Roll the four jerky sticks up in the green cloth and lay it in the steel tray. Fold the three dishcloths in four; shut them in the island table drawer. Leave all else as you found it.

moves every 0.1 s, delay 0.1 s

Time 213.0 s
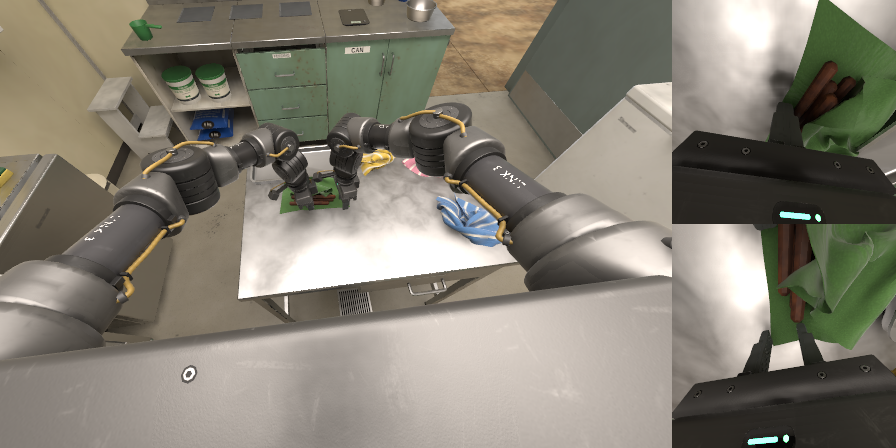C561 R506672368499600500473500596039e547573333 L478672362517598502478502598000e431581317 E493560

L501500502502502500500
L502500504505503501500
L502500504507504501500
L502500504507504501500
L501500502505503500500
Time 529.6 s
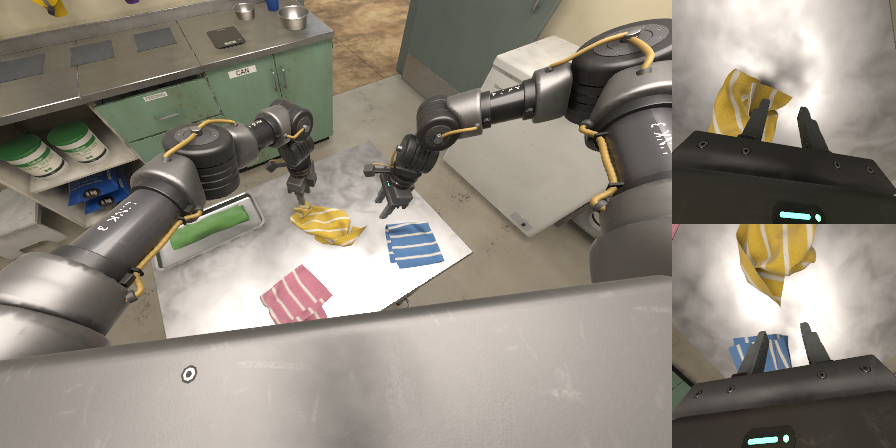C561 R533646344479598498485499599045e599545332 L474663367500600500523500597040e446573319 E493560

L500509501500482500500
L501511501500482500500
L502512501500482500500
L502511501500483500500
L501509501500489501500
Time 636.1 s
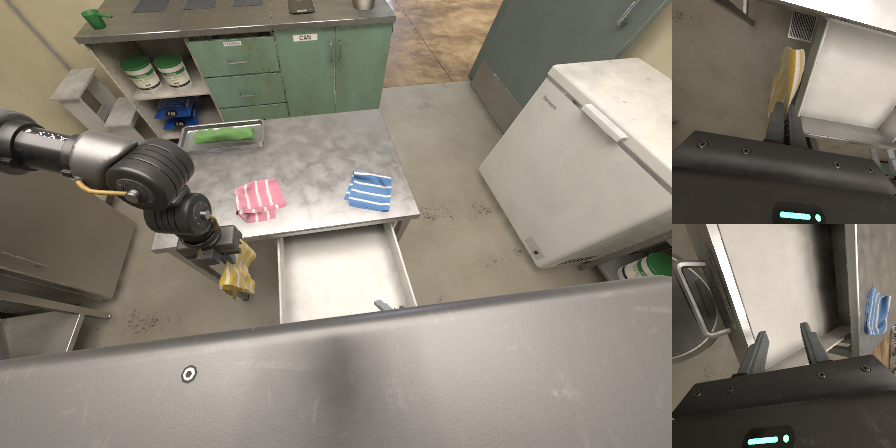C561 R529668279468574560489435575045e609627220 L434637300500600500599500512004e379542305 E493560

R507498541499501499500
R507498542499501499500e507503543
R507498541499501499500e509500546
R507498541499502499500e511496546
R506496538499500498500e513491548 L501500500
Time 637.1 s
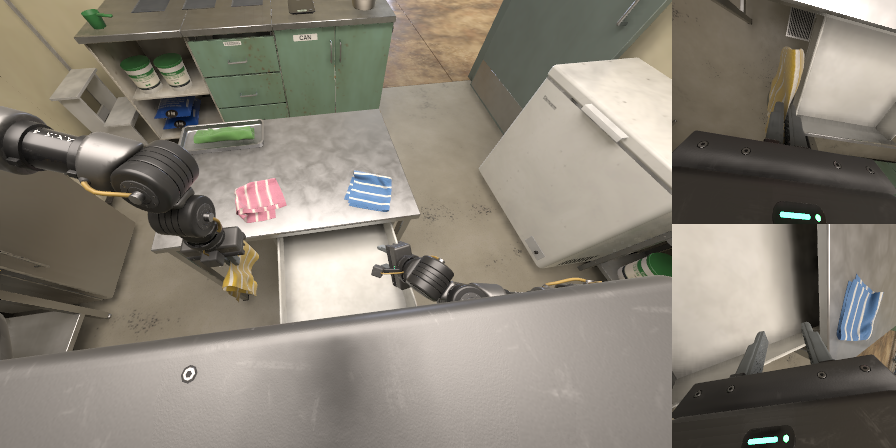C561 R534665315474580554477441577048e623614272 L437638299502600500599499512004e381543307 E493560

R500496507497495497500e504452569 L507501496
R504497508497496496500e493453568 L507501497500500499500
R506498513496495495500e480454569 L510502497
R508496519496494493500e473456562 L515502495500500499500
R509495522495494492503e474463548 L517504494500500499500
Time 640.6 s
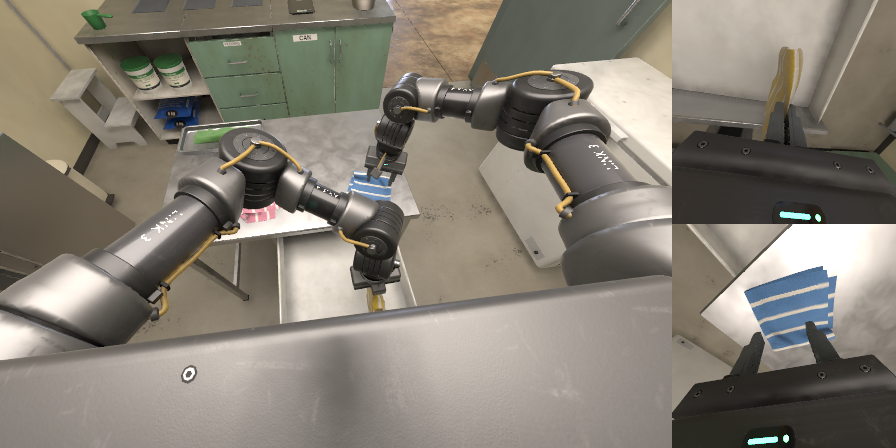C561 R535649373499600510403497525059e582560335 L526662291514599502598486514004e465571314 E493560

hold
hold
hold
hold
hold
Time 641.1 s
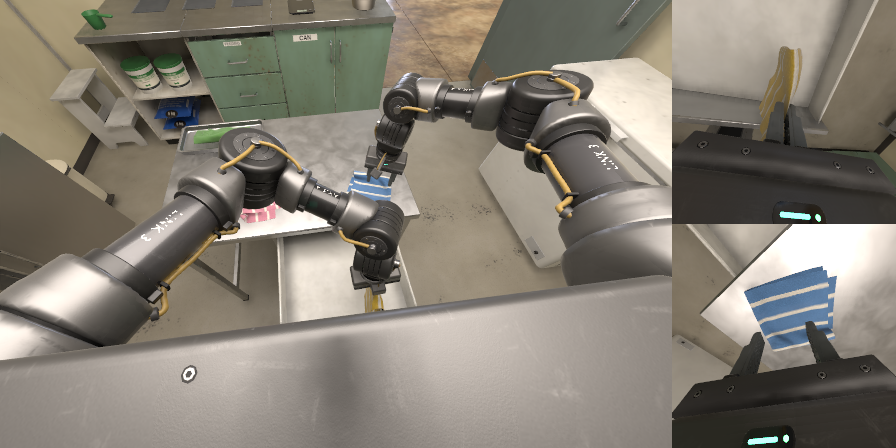C561 R535649373499600510403497525059e582560335 L526662291514599502598486514004e465571314 E493560

hold
hold
hold
hold
hold
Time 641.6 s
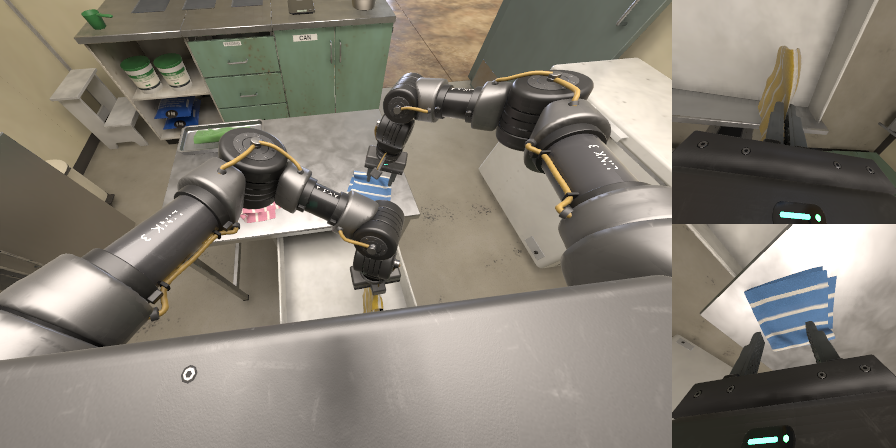C561 R535649373499600510403497525059e582560335 L526662291514599502598486514004e465571314 E493560

hold
hold
hold
hold
hold
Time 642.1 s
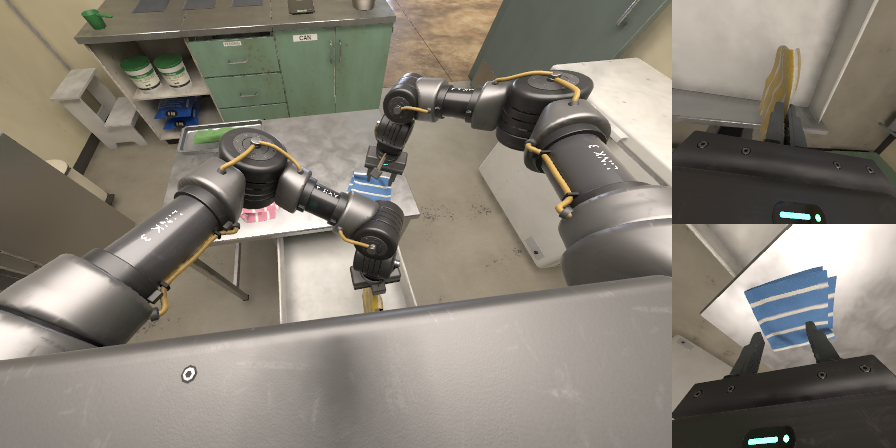C561 R535649373499600510403497525059e582560335 L526662291514599502598486514004e465571314 E493560

hold
hold
hold
hold
hold
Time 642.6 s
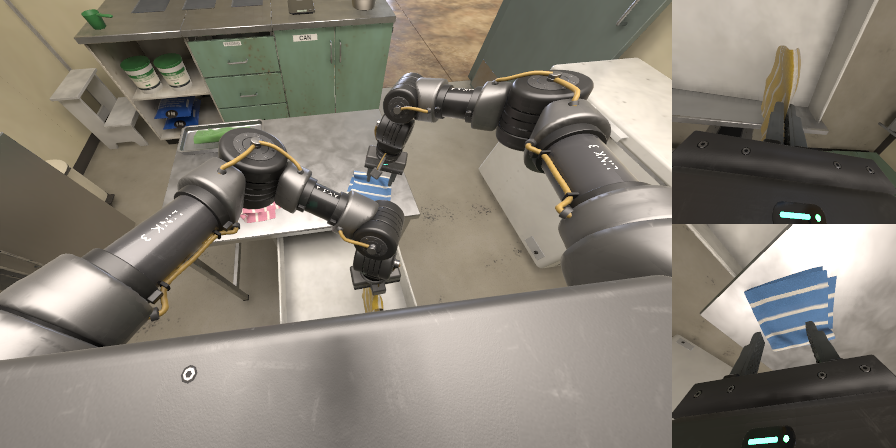C561 R535649373499600510403497525059e582560335 L526662291514599502598486514004e465571314 E493560

hold
hold
hold
hold
hold
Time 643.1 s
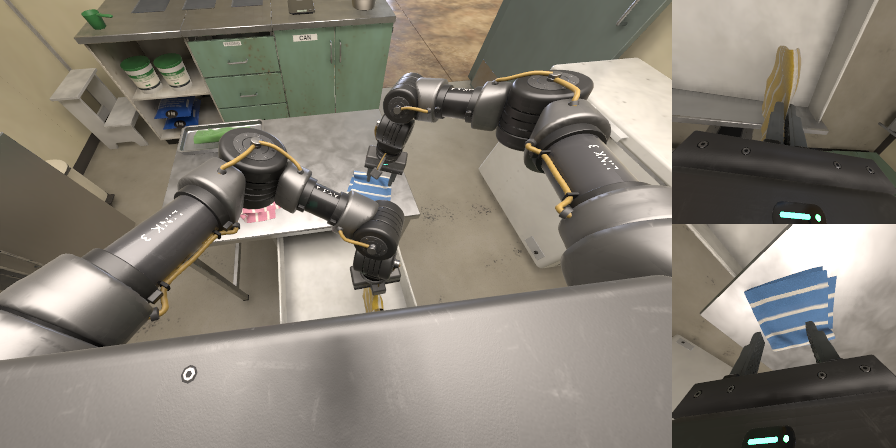C561 R535649373499600510403497525059e582560335 L526662291514599502598486514004e465571314 E493560

hold
hold
hold
hold
L501502500
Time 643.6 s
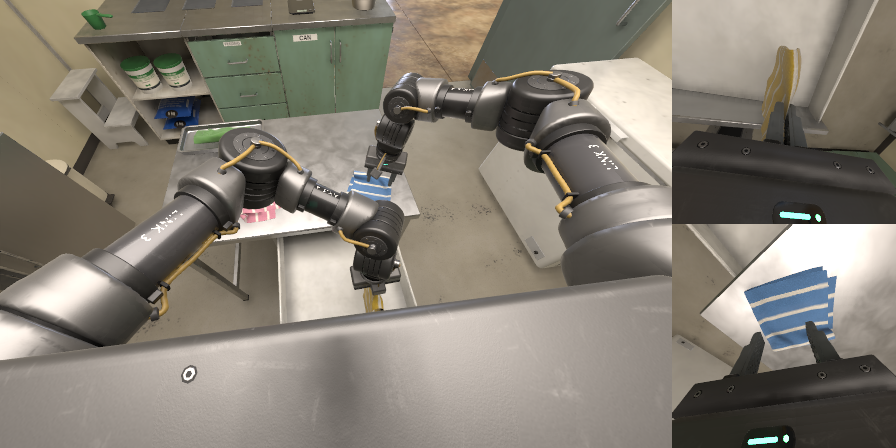C561 R535649373499600510403497525059e582560335 L526662291514599502598486514004e465571314 E493560

L504511501e499515496
L507522501e502526491
L506526501e499532489
L505525500e498530489
L502522500
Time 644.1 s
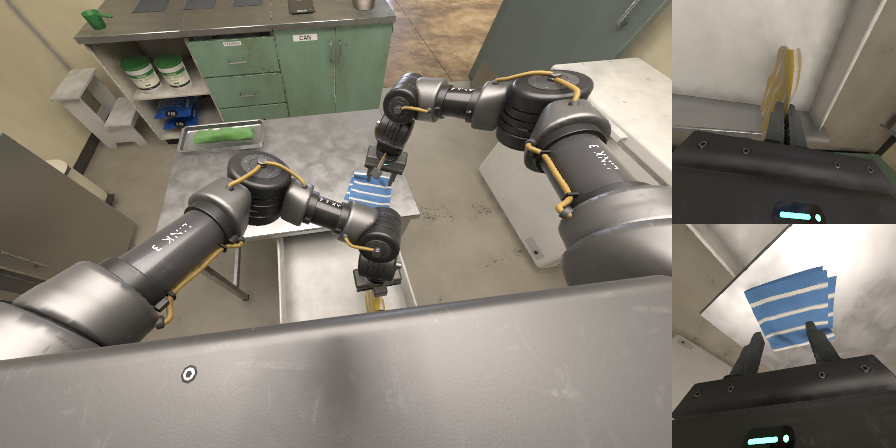C561 R535649373499600510403497525059e582560335 L528672291514599502598486514004e465583310 E493560

L500519500
L495517499501499498500e488518495
L489515498501499497500e477523496
L482513497500500496500e470521499
L479511497500500496500
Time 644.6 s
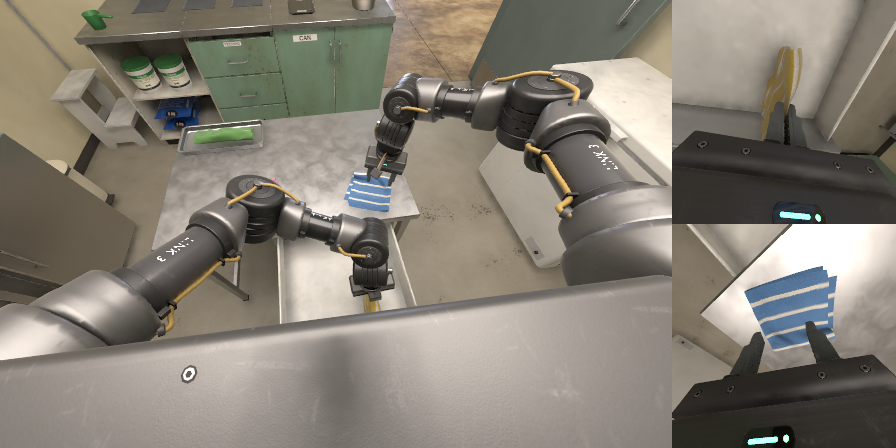C561 R535649373499600510403496525059e582560335 L524680291517599503597483515004e458592308 E493560

L480511497501500495500
L482513497501500495500
L484514497501500495500
L485514497501500495500
L485514497501500495500
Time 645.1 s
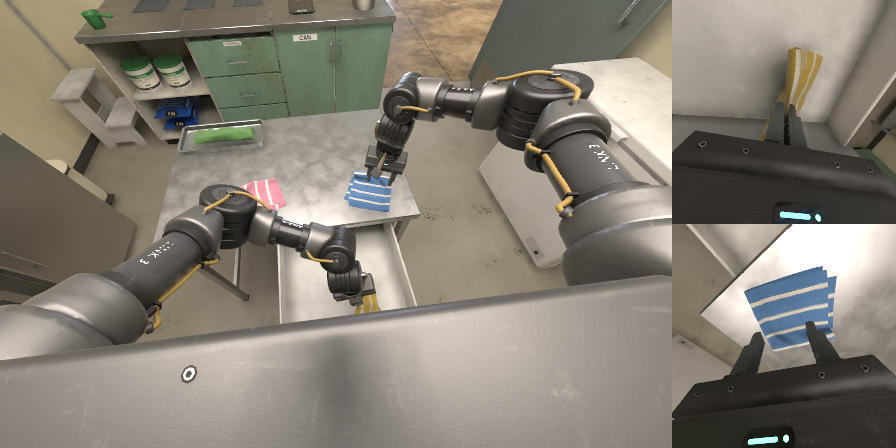C561 R535649373499600510403496525059e582560335 L516687290525597504596475515004e443598307 E493560

L484514498501501495500
L484514498500500495500
L483514497500500495500
L483514497501500494500
L482514497501500494500
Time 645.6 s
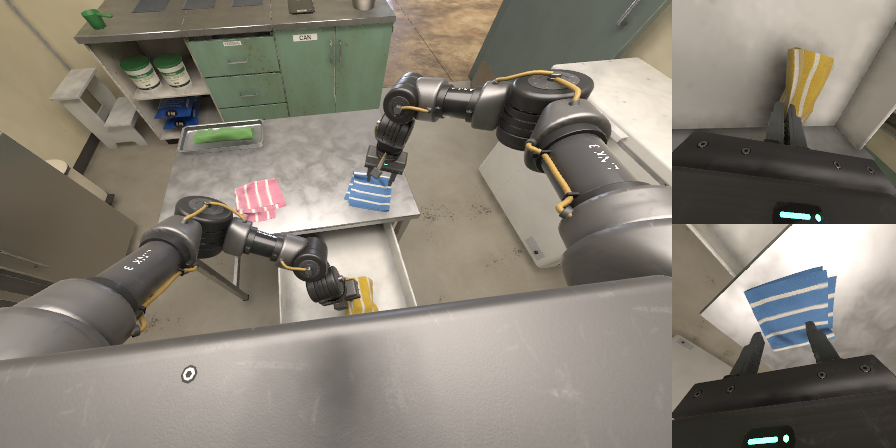C561 R535649373499600510403496525059e582560335 L507694288533594505593466514004e428603304 E493560

L481514497501500494500
L481514497501500494500
L482513497501500494500
L483512497501500494500e476505490
L484511497501500495500
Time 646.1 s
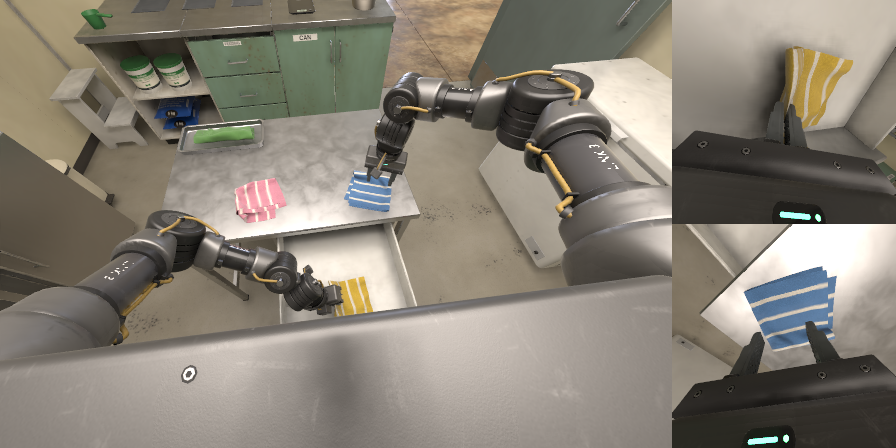C561 R535649373499600510403497525059e583560335 L498701287542590506589457514004e414607299 E493560

L485510498501500497500
L487509498501500497500
L488507498e484506488
L492505498e488505490
L497502500500500499500
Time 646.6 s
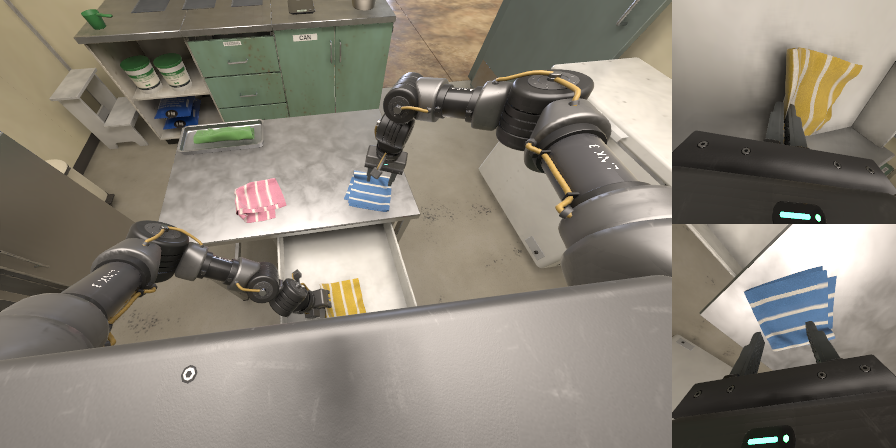C561 R535649373499600510403497525059e583560335 L492705286546588507587453513004e406610294 E493560

L500500500
R500500500
hold
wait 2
L501500500
hold
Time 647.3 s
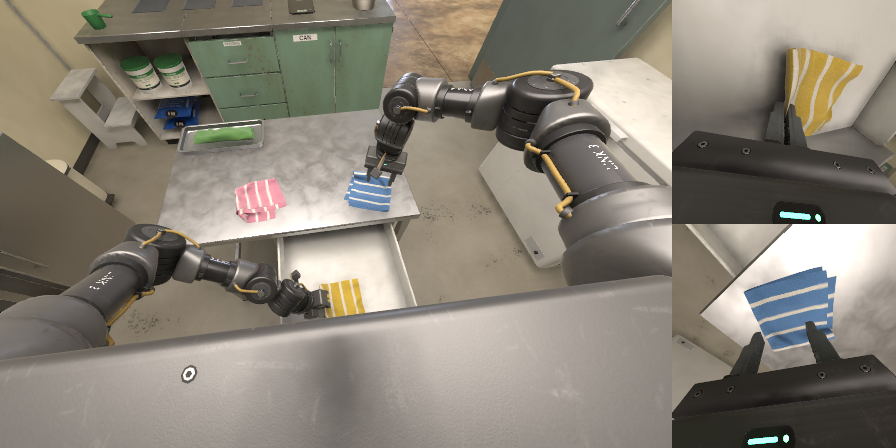C561 R535649373499600510403497525059e582560335 L492705286547588507587453513004e406610293 E493560

hold
hold
hold
L500500499500500500510
L500500499500500500505
L500499500500500500510
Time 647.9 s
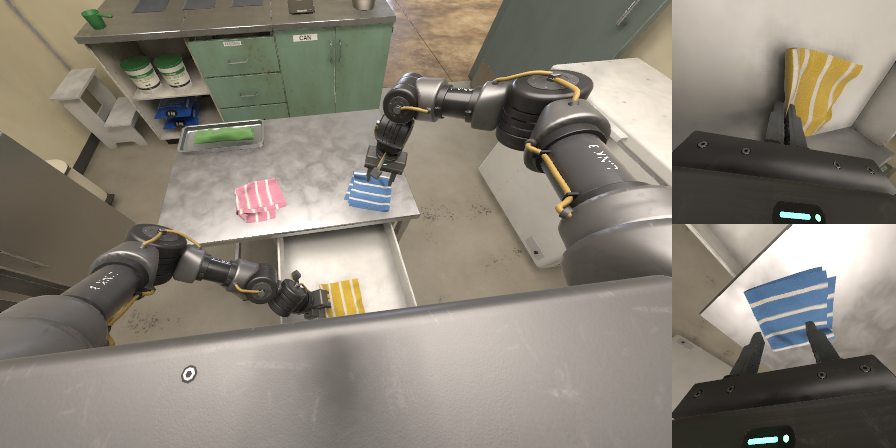C561 R535649373499600510403497525059e582560335 L492705286547588507587453513008e406610293 E493560

L499498500
L499498500500500500507
L499498500
L499497500
L497496500
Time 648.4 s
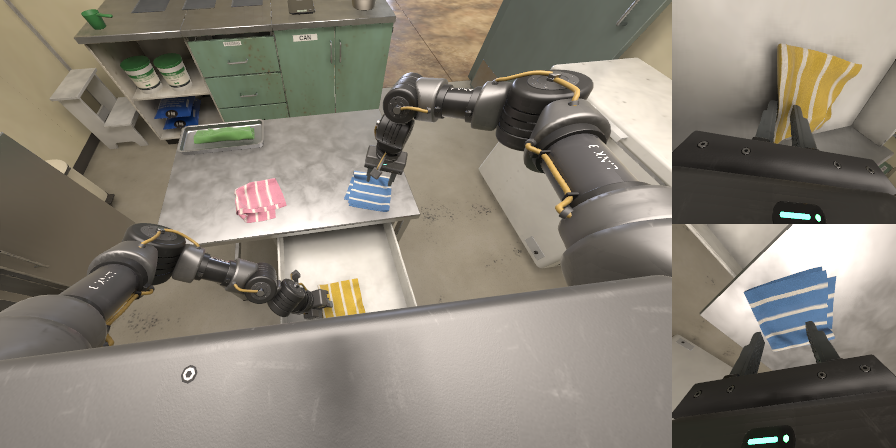C561 R535649373499600510403497525059e582560335 L492704286547588507587453513020e405609294 E493560

L496495499
L495492499
L493490498500500500503
L492488499
L491487499500500500504
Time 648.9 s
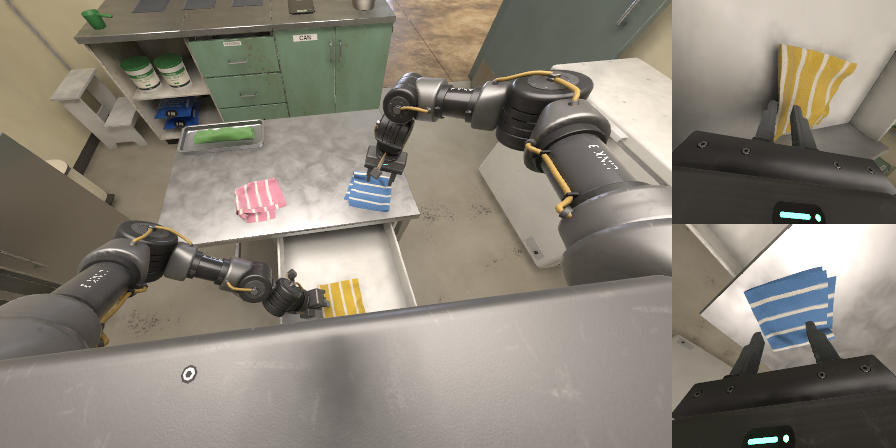C561 R535649373499600510403497525059e582560335 L489700285547588507587453513022e401607294 E493560

L491485499
L491484498
L492481499499500503500
L492477500499500506504e502481516
L492472501499500507500e507476521
